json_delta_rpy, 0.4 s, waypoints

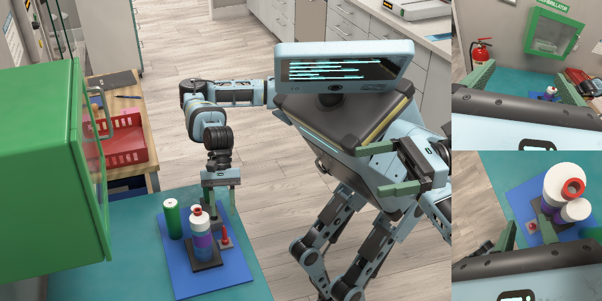R 503 -17 144, 28 49 -82, 86 -50 0, 42. L 384 386 483, 90 -42 -7, -42 -91 4, 110. Base. Camera 961 872 1039, -39 -72 -57, -85 52 -7

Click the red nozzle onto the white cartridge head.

{"right": {"position": {"x": 2.2, "y": -0.4, "z": -90.8}, "rotation": {"roll": 0.1, "pitch": 0.0, "yaw": -0.7}}, "left": {"position": {"x": 0.0, "y": -0.1, "z": 0.1}}, "base": {"forward": -0.1, "left": 0.1, "turn_left": 0.0}}
